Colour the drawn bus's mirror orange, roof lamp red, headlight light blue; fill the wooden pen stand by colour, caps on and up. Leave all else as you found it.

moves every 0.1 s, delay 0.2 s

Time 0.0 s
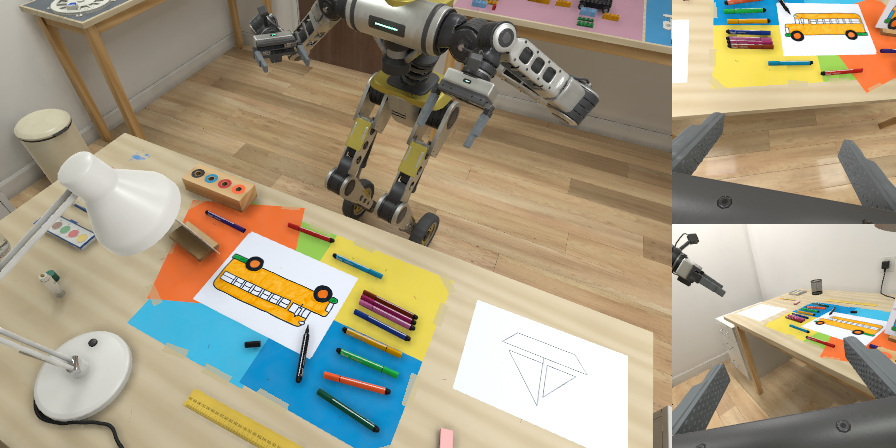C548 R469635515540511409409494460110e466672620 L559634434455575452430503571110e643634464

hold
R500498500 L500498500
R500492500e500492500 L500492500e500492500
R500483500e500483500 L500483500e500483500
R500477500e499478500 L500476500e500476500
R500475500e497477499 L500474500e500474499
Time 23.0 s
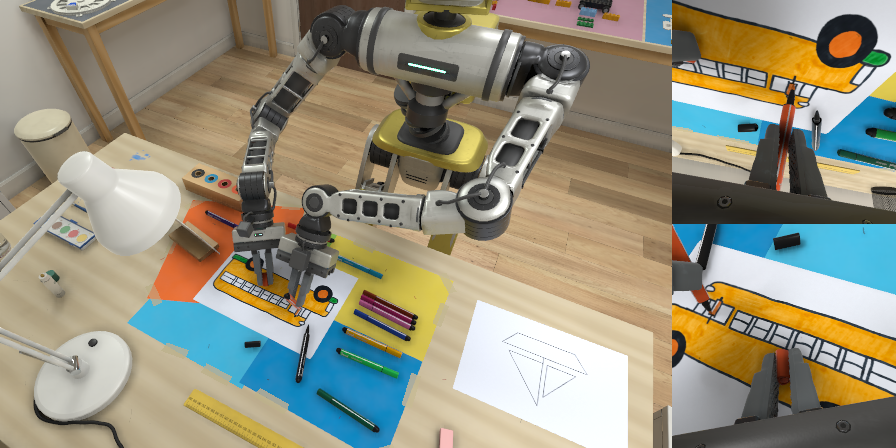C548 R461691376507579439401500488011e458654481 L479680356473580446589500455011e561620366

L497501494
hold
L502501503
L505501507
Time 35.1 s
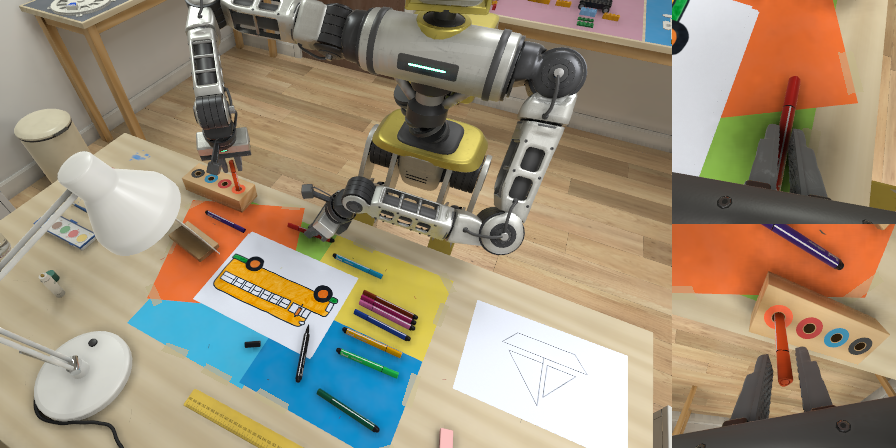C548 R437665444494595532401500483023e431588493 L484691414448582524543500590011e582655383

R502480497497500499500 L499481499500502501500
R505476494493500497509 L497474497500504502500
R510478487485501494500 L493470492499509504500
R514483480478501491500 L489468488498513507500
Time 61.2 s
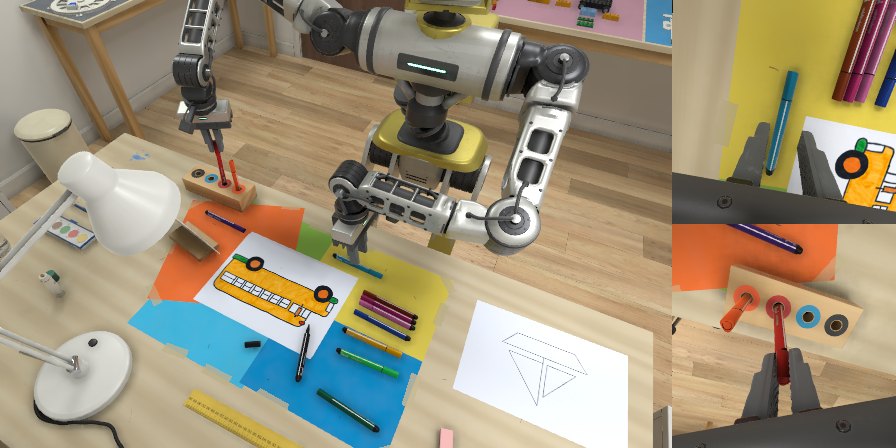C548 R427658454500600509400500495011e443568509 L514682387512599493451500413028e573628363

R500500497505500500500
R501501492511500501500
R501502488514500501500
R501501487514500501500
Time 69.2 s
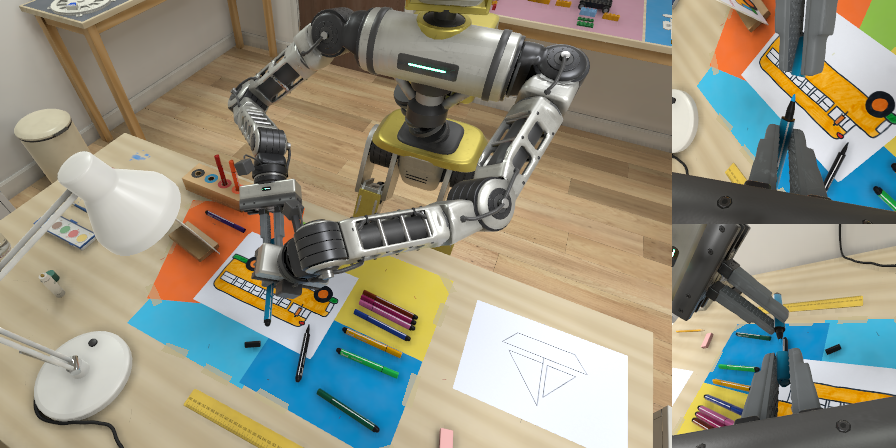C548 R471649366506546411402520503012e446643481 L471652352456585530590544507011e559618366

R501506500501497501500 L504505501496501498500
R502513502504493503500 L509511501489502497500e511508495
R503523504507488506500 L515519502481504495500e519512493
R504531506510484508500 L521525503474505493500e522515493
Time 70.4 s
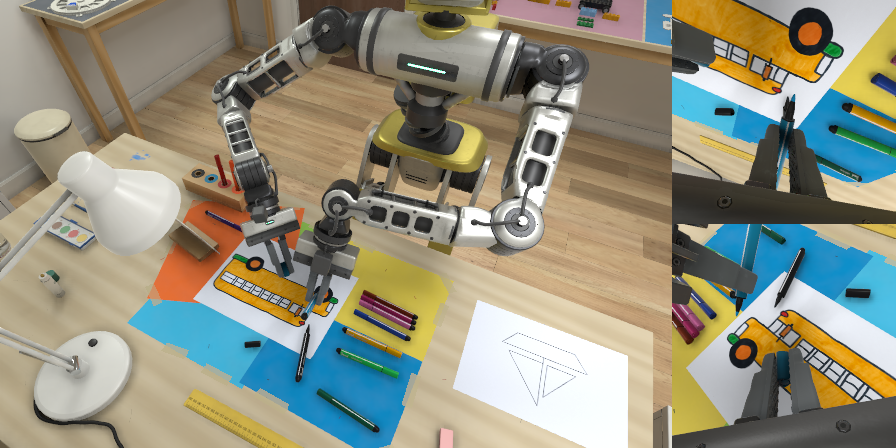C548 R475682373531577445412501452012e439635473 L492677355477583450593504464011e575630363

R500520502502498501500 L501514497497500499500
R500515502 L499508499
R501509501 L499503500
R500506502501500501500
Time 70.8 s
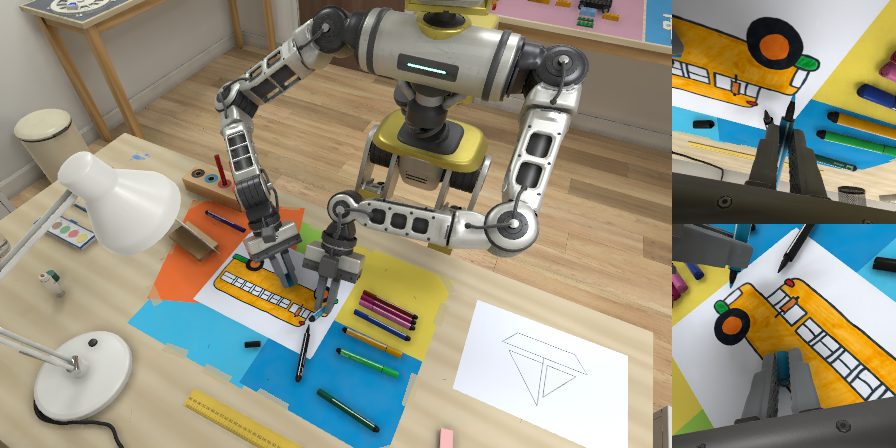C548 R475691374532580449415501448012e441638472 L494683354478580444593500463011e575633364

R500507502
hold
hold
L500502501
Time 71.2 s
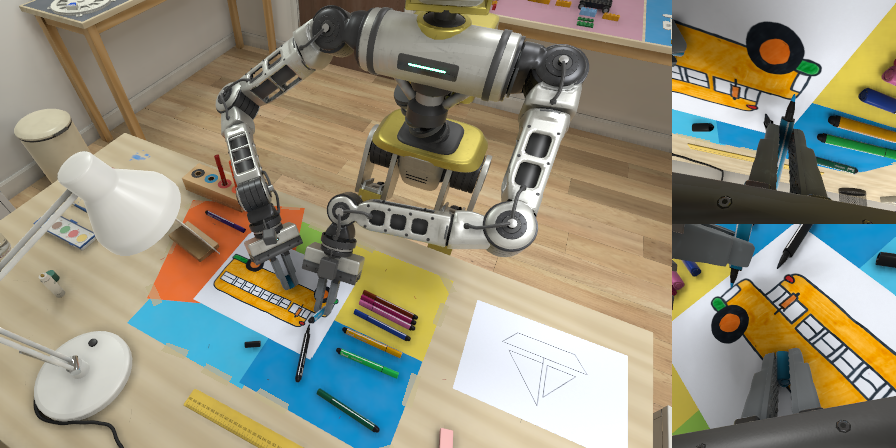C548 R476691374531580448415500448012e441638472 L493684354478580444593500463011e575633365

L501503503e500498499
L503504506
L503504506
L502505505
L501504503
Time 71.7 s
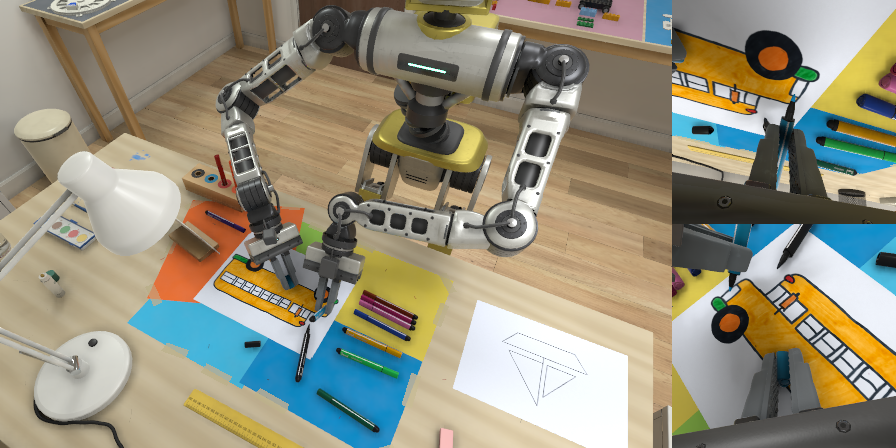C548 R476691374531580448415500448012e441638472 L495685356478580444593500463011e575633365

L500503501
L500502500
hold
hold
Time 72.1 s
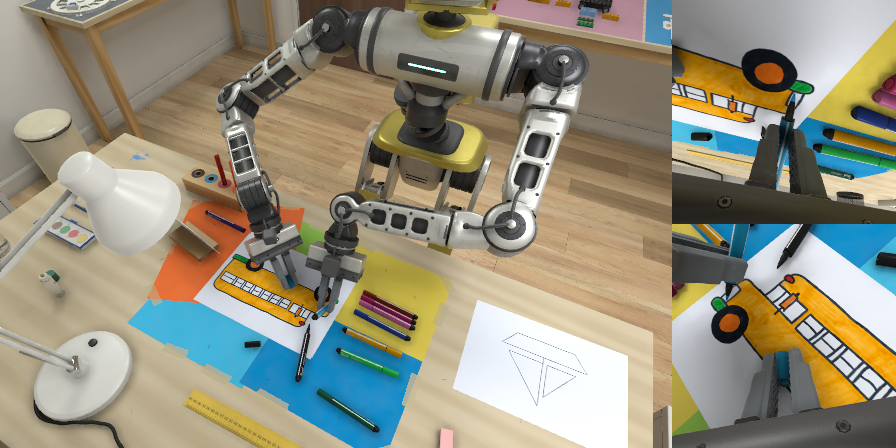C548 R476691374531580448415500448012e441638472 L495686357478580444593500463011e575634365

L500502501
L500502502
L498501498
L495501493
L494501490
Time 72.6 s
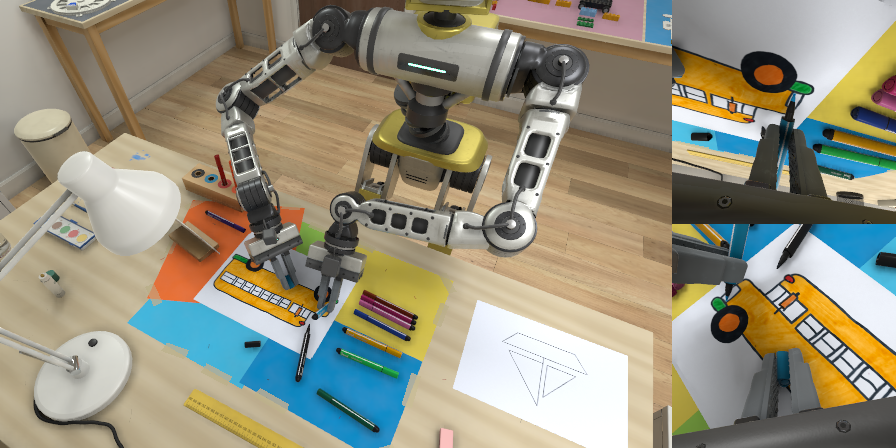C548 R476691374531580448415500448012e441638472 L495686357478580444593500463011e575634365

L495501490
L497501493
hold
L502501503
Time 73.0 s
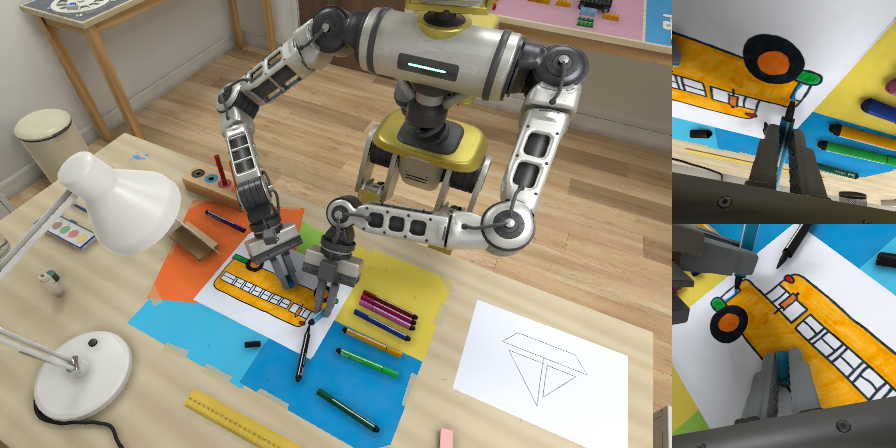C548 R476691374531580448415500448012e441638472 L493686353478580444593500463011e574633365

L505501508
L506501510
L505501510
L503502506
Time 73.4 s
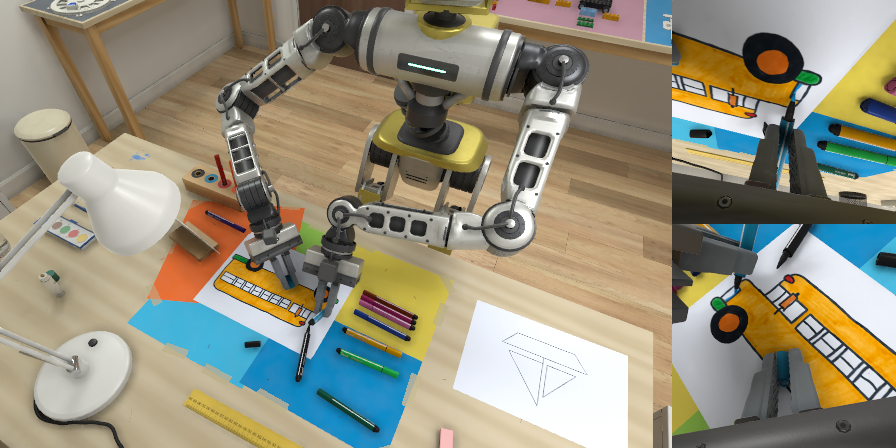C548 R476691374531580448415500448012e441638472 L494686356478580444593500463011e575634365

L501502501
L498501495
L496501491
L494501489
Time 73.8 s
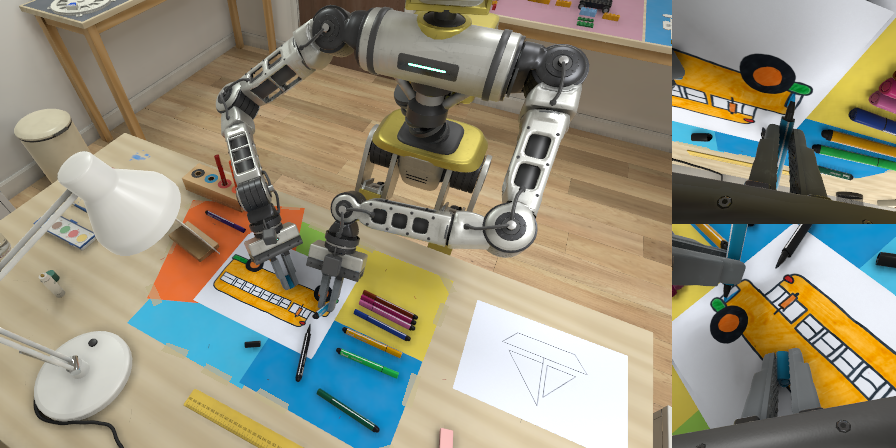C548 R476691374531580448415500448012e441638472 L495686357478580444593500463011e575634365

L494502489
L496501493
L499501498e499496498
L503502504
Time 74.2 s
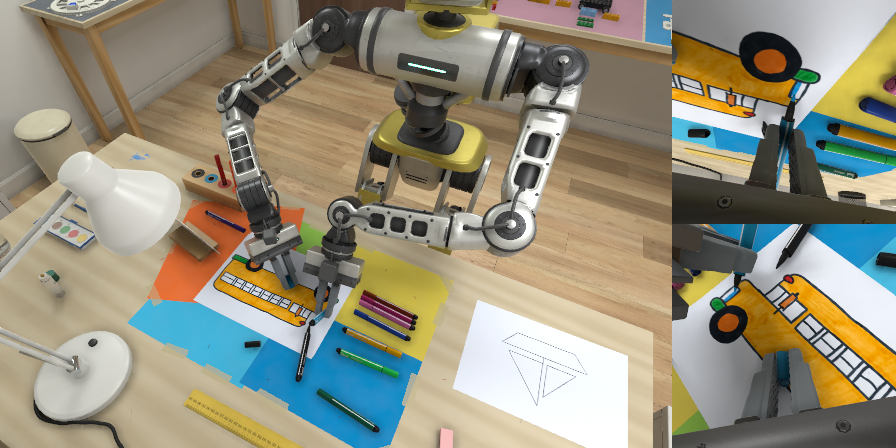C548 R476691374531580448415500448012e441638472 L493686353478580444593500463011e574634365

L505501508
L505501510
L505501510
L504501506
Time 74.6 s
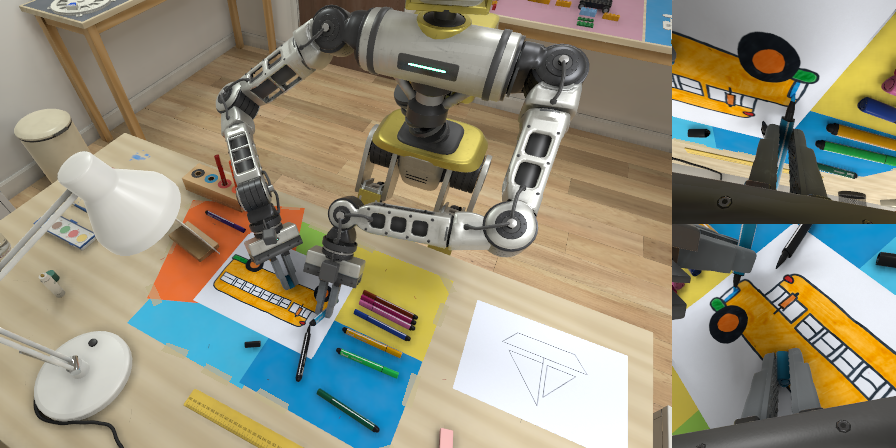C548 R476691374531580448415500448012e441638472 L494686355478580444593500463011e575633365

L501502501
L498502495
L496501491
L494501489
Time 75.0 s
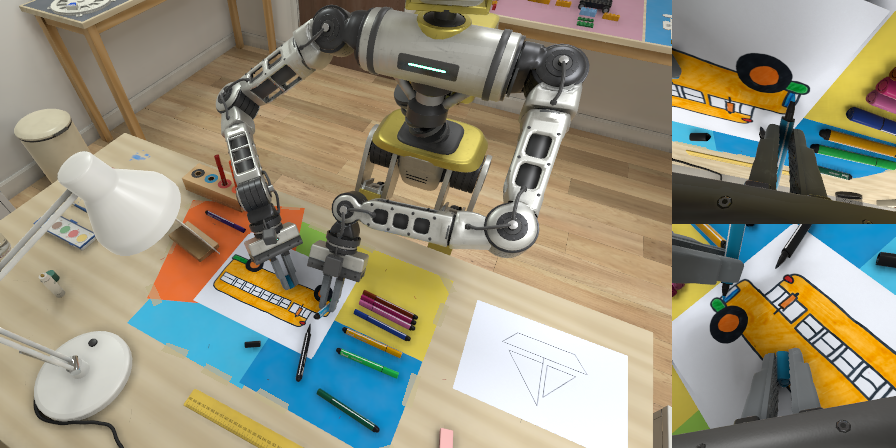C548 R476691374531580448415500448012e441638472 L495686356478580444593500463011e576634365

L494502489
L496501493
L499502498
L502502504
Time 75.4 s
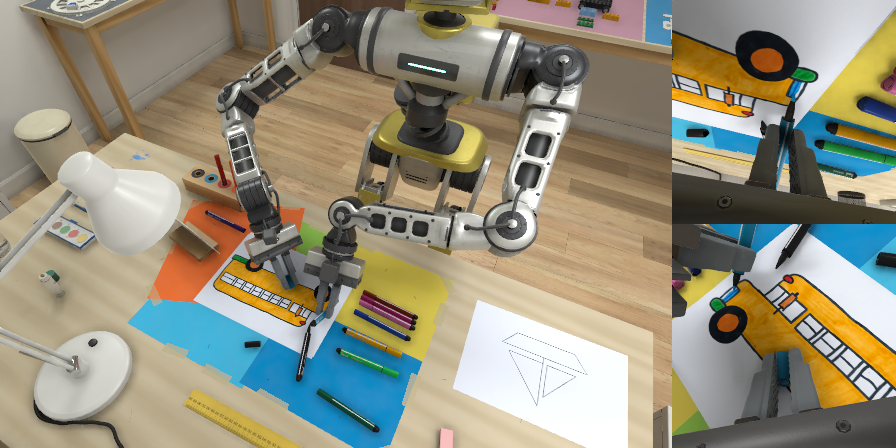C548 R476691374531580448415500448012e441638472 L494686353478580444593500463011e575633365

L505501508
L506501511
L506502510
L504502506
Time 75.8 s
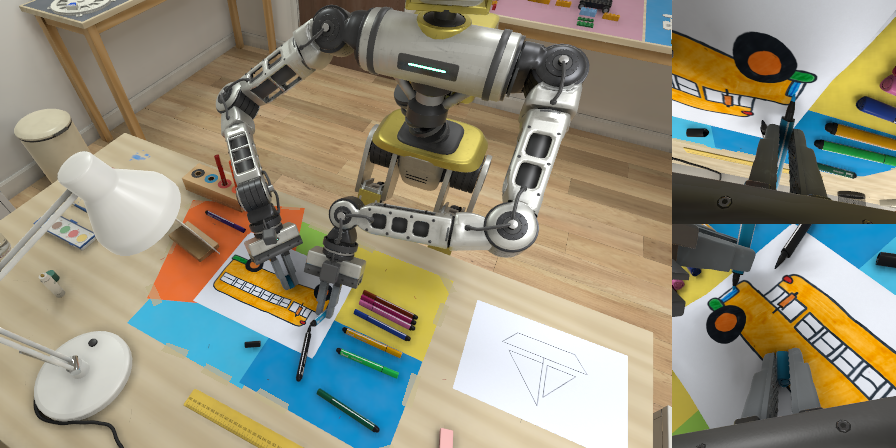C548 R476691374532580448415500447012e441638472 L495686355478580444593500463011e576634365

L501502501
L498502496
L495501491e497495498
L494501489
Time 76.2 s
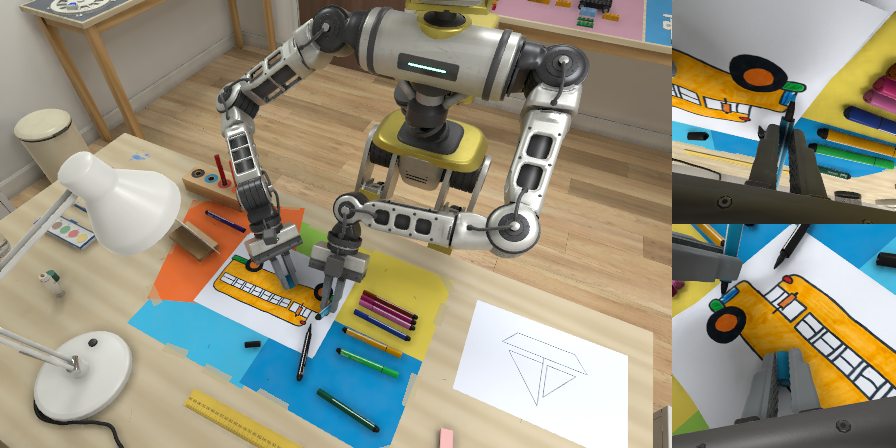C548 R476691374531580448415500447012e441638472 L496686356478580444593500463011e577634365

L494502489
L496502493
L499501498
L502501504
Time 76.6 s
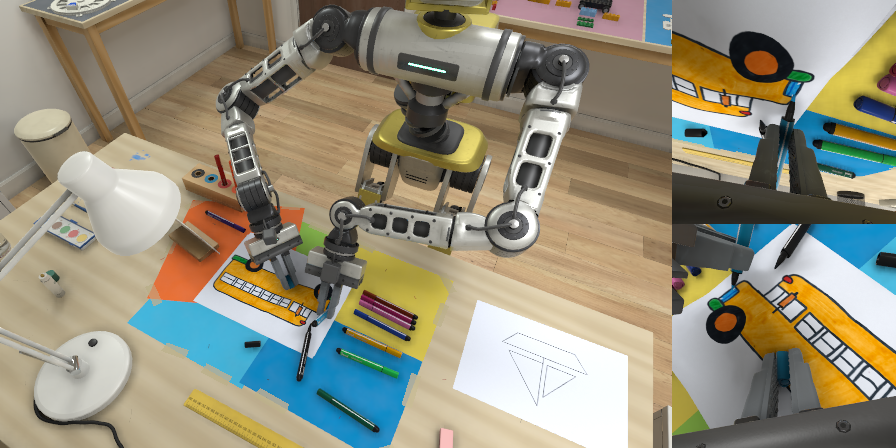C548 R476691374531580448415500447012e441638472 L494686352478580444593500463011e575633364

L505502508
L506501510
L505501510
L502500507
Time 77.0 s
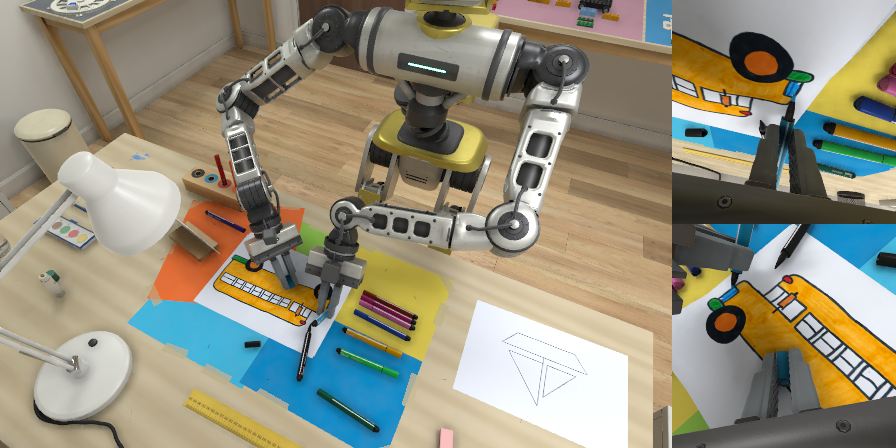C548 R476691374531580448415500447012e441638472 L496686355478580444593500463011e576634364

L500498502
L495495495
L491492490
L493494493
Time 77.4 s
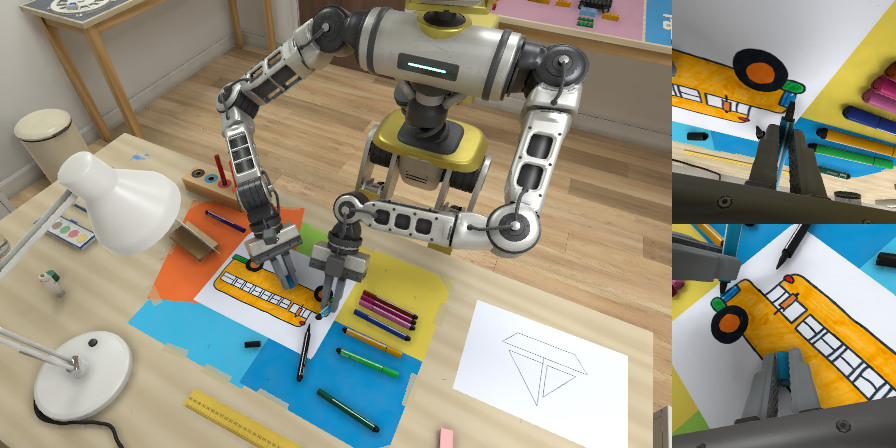C548 R476691374531580448415500448012e441638472 L496685356478580444593500463011e576634365

L497498497
hold
hold
R500504501 L500499500
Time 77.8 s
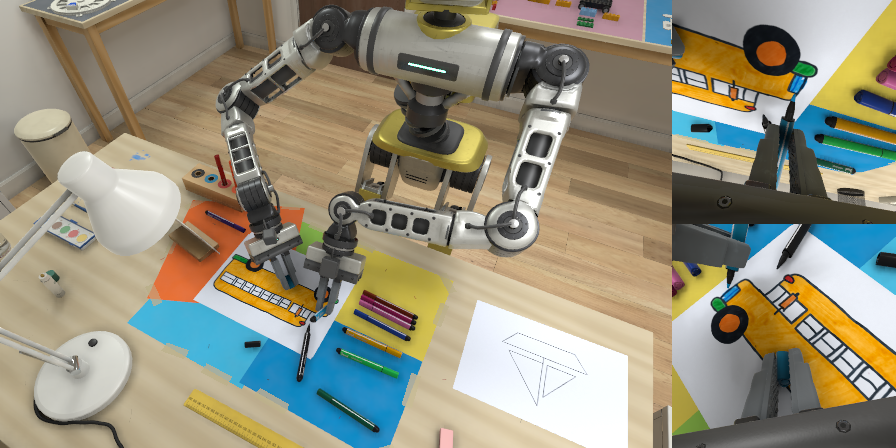C548 R476691374531580448415500448012e441638472 L494684354478580444593500463011e575633364

R499501501 L500496500
R499492500500500500500 L500492500501500500500
R498483501499500500500 L498490501503499501500e499494497
R496476504497498502500 L495491506508495504500e497496499
R494477508495496505500 L491493512515491507500
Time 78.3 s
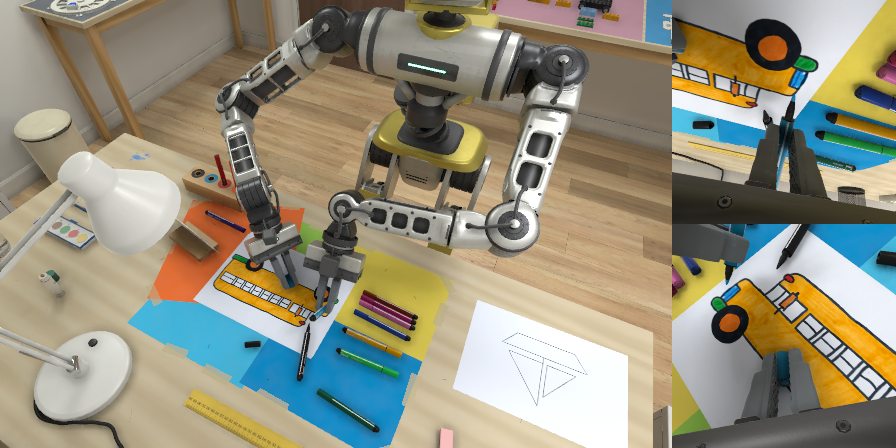C548 R475689374531580449415500447012e440636472 L494681354478580445593501463011e575631364

R492480511494495507500 L486496517522487509500
R491483514493494508500 L483498520526485512500
R489485516492492509500 L481498522528484513500
R489486516491492509500 L481497523529484514500
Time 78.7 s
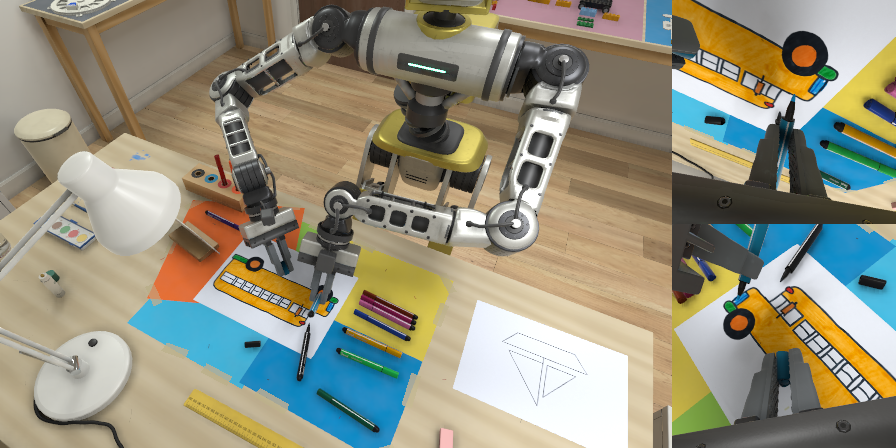C548 R472679379528578444420487442012e436630479 L488678361474591467596522484011e573634366

R489486516492493509500 L480497523529484514500
R490485516492493509500 L480496522529484513500e501514511
R489485515492492509500 L480495521529484513500e501514511
R489485515492492509500 L479494521529484513500
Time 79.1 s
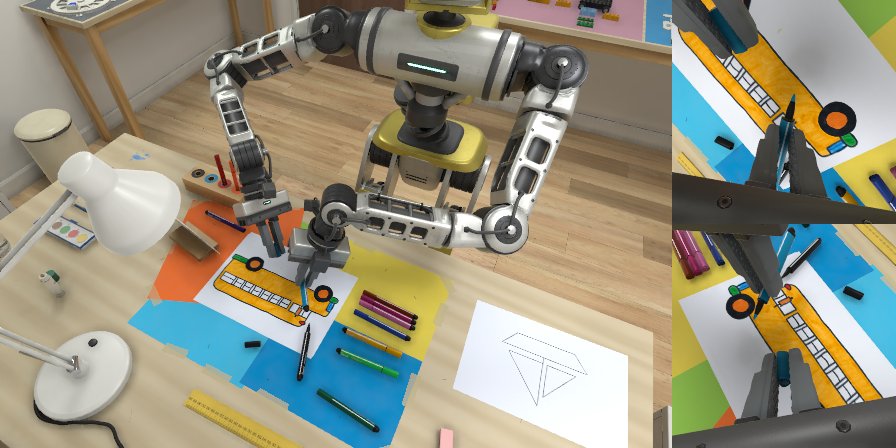C548 R468673385524575438428471437012e434620489 L481677370462592496591538517011e573640371

R490486514492493508500 L480494521527485513500
R492488513493494507500 L481493519524486512500
R495492508495496506500 L485493516518490508500
R498497504497497504500 L490494512511494505500
